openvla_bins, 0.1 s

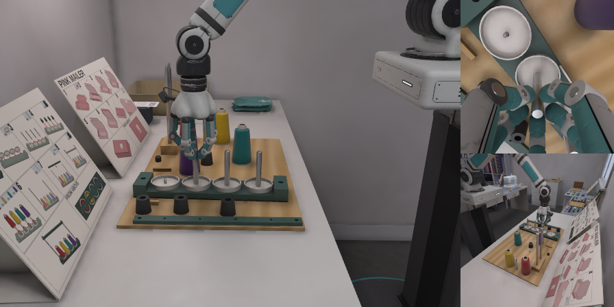R -83 -5 1023, -1 94 35, 100 1 -2, 19, tips 0 -17 146, 17 -6 147, 10 14 146, -10 14 147, -16 -5 147. Base. Camera 471, 1 -94 -35

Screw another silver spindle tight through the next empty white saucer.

128 128 128 128 131 129 17 128 129 128 127 128 128 127 127 128 129 127 128 129 129 128 128 128 128
